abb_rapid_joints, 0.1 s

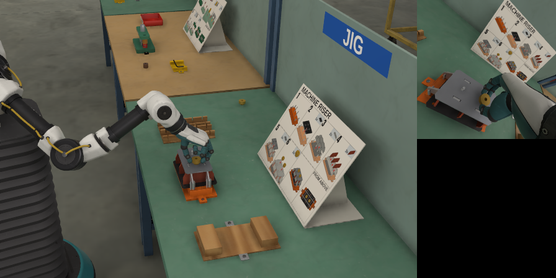R joints 39 42 86 34 -85 9, 562 -509 103, 0 1 -100, 97 -23 0, 23, tips 14 29 124, 24 66 125, 6 67 125, -10 40 61, -21 40 54. Torso joints 305. Base. Camera -2 -1754 960, 38 78 -50, 90 -43 1
MoveAbsJ [38.5,41.5,85.7,33.9,-84.9,8.5], vmax, fine, tool0;
g_MoveTo 22.6;
Set_thumb [14.3,29.0,123.8];
Set_index [24.5,65.8,125.1];
Set_middle [6.3,67.4,124.6];
Set_ring [-9.5,40.4,60.6];
Set_little [-20.6,39.9,54.5];
Set_torso [304.8];
Set_base [0.0,0.0,0.0];

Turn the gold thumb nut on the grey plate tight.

MoveAbsJ [40.8,32.9,84.6,9.8,-91.3,30.9], vmax, fine, tool0;
g_MoveTo 7.8;
Set_thumb [16.5,41.4,120.0];
Set_index [23.0,58.2,123.2];
Set_middle [6.1,62.4,122.9];
Set_ring [-9.6,40.4,58.1];
Set_little [-20.5,39.9,52.9];
Set_base [0.0,-0.1,0.0];
